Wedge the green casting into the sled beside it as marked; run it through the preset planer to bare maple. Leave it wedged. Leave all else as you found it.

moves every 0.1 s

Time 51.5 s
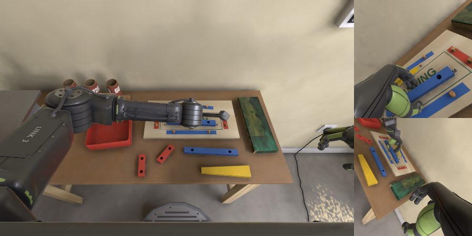C556 R601611290500600500450500586050t515514624i524579625m506579625r490540566l478539560e621551197 L511651343500600500495500400038t515479624i524427625m506426625r490460566l478461559e435584308 E500556

Lt500492499i500504500m500505499r500500498l501500499
Lt501488498i499506500m500506499r500500497l501500497
L498501500t501486497i499507499m500507498
Lt500499501i500504500m500503501r500500502l500500502
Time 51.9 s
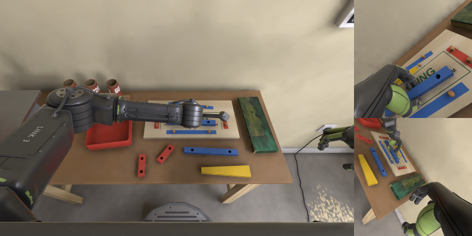C556 R601611290500600500450500586050t515514624i524579625m506579625r490540566l478539560e621551197 L511651343500600500495500400021t516468622i523432625m506433624r490460563l479461557e435584308 E500556

Lt499506502i501503501m500502502
Lt499503501i500499500m500499501
Lt500493498i500504499m500504498r500499498l500500499
Lt501484496i499508498m500507497r500500497l501500497
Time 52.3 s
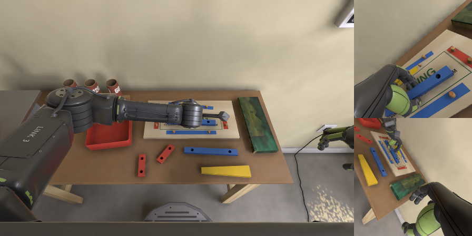C556 R601611291500600500450500586050t515514624i524579625m506579625r490540566l478539560e621551197 L511651343500600500495500400021t515470623i523434625m506434625r490460566l479461559e435584308 E500556

hold
L499498499r500500497l501499497
L499489499t501487496i499508498m500507498r500500497
L499477500l500500498
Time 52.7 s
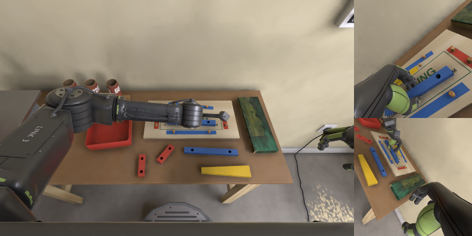C556 R601611290500600500450500586050t515514624i524579625m506579625r490540566l478539560e621551197 L511650343500600500495500400017t515468623i524435625m506435624r490460562l479460556e435583308 E500556

L499470501t501486496m500508498r500500497l500500498
L499469502l500500498e498483506
L500473508
L500480515500501500500m499507497r500499498l500499498
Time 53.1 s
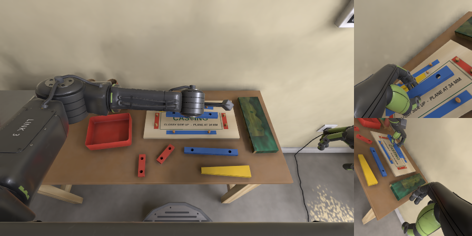C556 R601611290500600500450500586050t515514624i524579625m506579625r490540566l478539560e621551197 L511638345500600500495500400017t515468624i524436625m507436625r490460559l479460553e434577310 E500556

L500490527500503500500
L500495539500505500500
L500500539500505500500r500499499l500499499e508494502
L500503534500504499500e510496502
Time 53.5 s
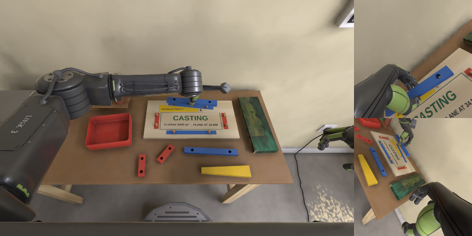C556 R601611290500600500450500586050t515514624i524579625m506579625r490540566l478539560e621551197 L511636359499600500490500401017t515468624i524436625m506436625r490459557l478459552e436574311 E500556

L500510523
L500516512501501500500r499499499
L499519503
L499518500
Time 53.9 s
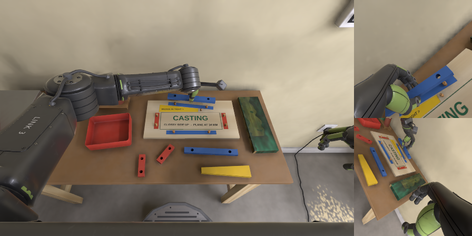C556 R601611290500600500450500586050t515514624i524579625m506579625r490540566l478539560e621551197 L512642366499600500487500401017t515468624i524436625m506436625r490458556l478458551e439576310 E500556

L499511499
L499504499
hold
hold
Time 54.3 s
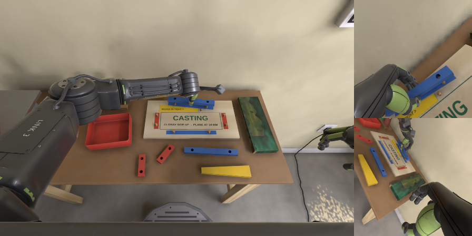C556 R601611290500600500450500586050t515514624i524579625m506579625r490540566l478539560e621551197 L512645366500600500487500401017t515468624i524436625m506436625r490458556l478458551e440578310 E500556

L499501498
L499504497
L499507498499500500500
L499508499
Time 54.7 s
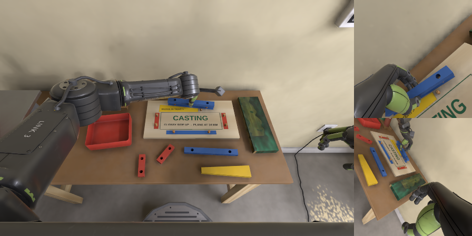C556 R601611290500600500450500586050t515514624i524579625m506579625r490540566l478539560e621551197 L512647366500600500487500401017t515468624i524436625m506436625r490458556l478458551e440579309 E500556

L499508499
L499507499
L499504499
hold
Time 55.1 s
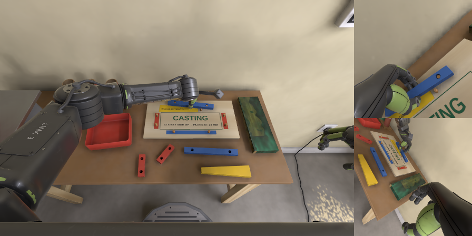C556 R601611290500600500450500586050t515514624i524579625m506579625r490540566l478539560e621551197 L512651365500600499487499401017t515468624i524436625m506436625r490458556l478458551e441581309 E500556

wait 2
Lt501493498i499504499m500503499
Lt501500500i500501500m500501500
Lt500502500i500498500m500498500
Lt500504500i500496500m500496500
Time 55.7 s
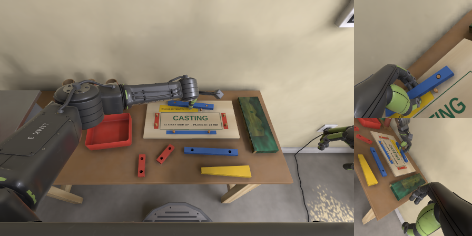C556 R601611290500600500450500586050t515514624i524579625m506579625r490540566l478539560e621551197 L512651365500600499487499401021t515470624i524434625m506434625r490458556l478458551e441581309 E500556

Lt500511500i500489500m500489500r500501502l500501501
Lt500515500i500487500m500487500r501503503l500500503
Lr500502506l500501504
Lr500501504
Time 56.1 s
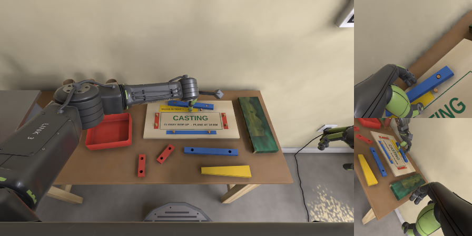C556 R601611290500600500450500586050t515514624i524579625m506579625r490540566l478539560e621551197 L512651365500600499487499401047t515484624i524422625m506422625r490460561l478459554e441581309 E500556

Lr500500503l501502505
Lr500500502l501502503
R488503502500503500500 L500494499r500500502l501501503
R468510509500507500500 L500484499r500500502
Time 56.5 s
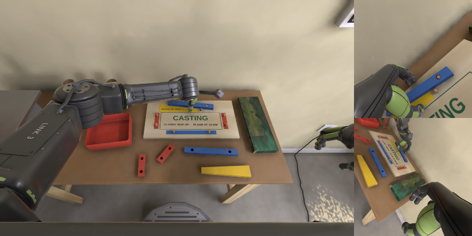C556 R598612291500600500453500588050t515514624i524579625m506579625r490540566l478539560e621550198 L512649365499600499487499401050t515486624i524421625m506421625r490460563l479461558e441581309 E500556

R459515519500510500500 L498476498r500500502l500500502e493486504
R463516530501511500500 L495474497r500500502l500500501e491484505
R466516537501511500500 L490477493500503500500e483486503
R462516540500511500500 L484482486500509500500
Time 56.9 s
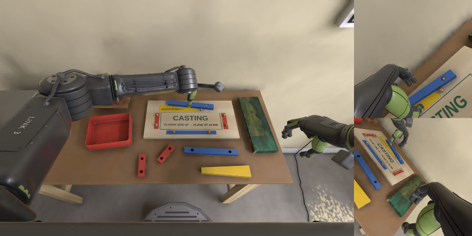C556 R582620305500600499467501594050t515514624i524579625m506579625r490540566l478539560e628551217 L509639363500600500484500401050t515486624i524421625m506421625r490460566l479461560e436575310 E500556

R453516538500512500500 L475487478500515500500
R443516534501512500500 L465492470500521500500
R435515526501512500500 L459494466500524499500
R430515516501512500500e473519594 L457494464499524499500e441486481
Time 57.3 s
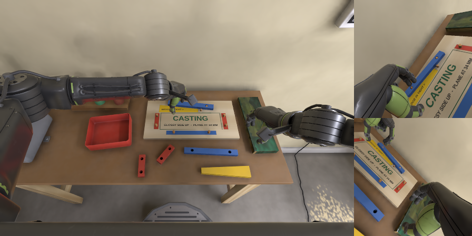C556 R557628318500600499483501599050t515514624i524579625m506579625r490540566l478539560e628557254 L494636350500600500455500411050t515486624i524421625m506421625r490460566l479461560e414572306 E500556

R430516504501512500500e461524587 L458494464499524500500e447482479
R434516492501512501500e452530575 L458494463499524500500e450482474
R445518483501511501500 L458494463500525500500e454481471
R460520478500510500500 L458495463500525500500
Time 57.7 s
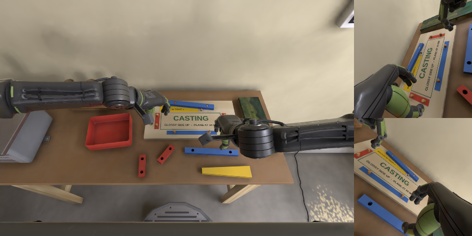C556 R532636314500600500500500600050t515514624i524579625m506579625r490540566l478539560e610569286 L477634335500600500426500433050t515486624i524421625m506421625r490460566l479461560e393564295 E500556

R476523481500507500500 L458495463499524500500
R489526491 L458495464499524500500
R497522498 L458495465500525500500
R500511500 L459495465500524500500
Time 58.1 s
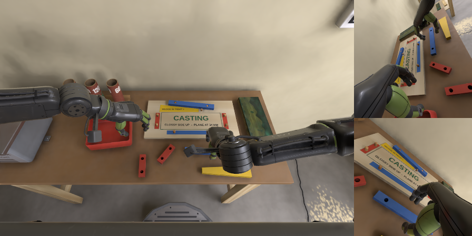C556 R528645311500600500504500600050t515514624i524579625m506579625r490540566l478539560e601580290 L459632320500600500407500463050t515486624i524421625m506421625r490460566l479461560e377556279 E500556

L459495464499524500500
L458495464499525500500
L468495472500520500500
L485497486
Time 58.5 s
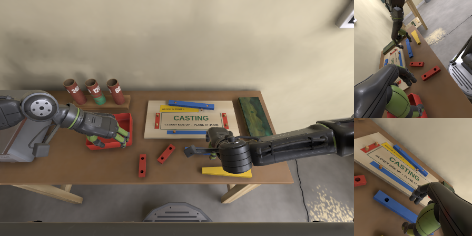C556 R528646311500600500504500600050t515514624i524579625m506579625r490540566l478539560e602580291 L444630307501600501400501492050t515486624i524421625m506421625r490460566l479461560e368555262 E500556

hold
hold
L500500500499501500500
hold
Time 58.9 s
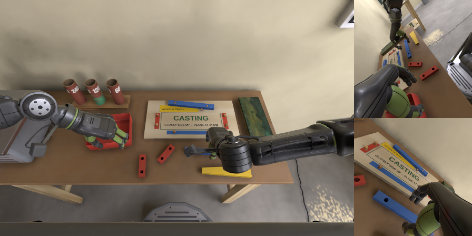C556 R528646311500600500504500600050t515514624i524579625m506579625r490540566l478539560e602580290 L444630307501600499400500493050t515486624i524421625m506421625r490460566l479461560e368555261 E500556

L500499499500500500500
hold
hold
R501499498
hold
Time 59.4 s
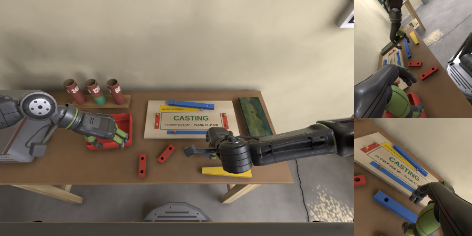C556 R528646311500600500504500600050t515514624i524579625m506579625r490540566l478539560e602580290 L444630307501600499400500493050t515486624i524421625m506421625r490460566l479461560e368555261 E500556

R501499498
hold
hold
R503504500500501500500t500506500i500495500m500495500
R506510502e502500498
